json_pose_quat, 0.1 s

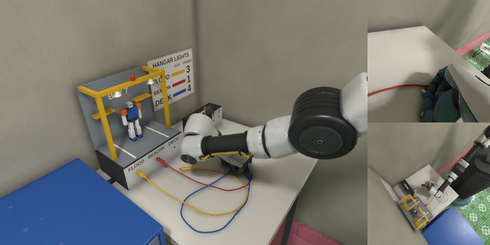R 386 -481 -4, 3 -32 -95, -99 -12 1, 4, tips 18 32 106, 18 59 108, 7 43 74, -10 41 66, -21 39 60. Base. Camera 326 123 497, 31 -82 -48, -94 -32 -7
{"arm": {"position": [0.386, -0.481, -0.004], "rotation": [0.109, 0.739, -0.654, 0.119], "gripper": 0.004, "thumb": [0.018, 0.032, 0.106], "index": [0.018, 0.059, 0.108], "middle": [0.007, 0.043, 0.074], "ring": [-0.010, 0.041, 0.066], "little": [-0.021, 0.039, 0.060]}, "base": [0.000, 0.000, 0.000]}

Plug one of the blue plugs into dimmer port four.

{"arm": {"position": [0.386, -0.480, -0.005], "rotation": [0.108, 0.743, -0.649, 0.119], "gripper": 0.000, "thumb": [0.018, 0.038, 0.104], "index": [0.019, 0.053, 0.105], "middle": [0.007, 0.043, 0.073], "ring": [-0.010, 0.041, 0.065], "little": [-0.021, 0.039, 0.059]}}
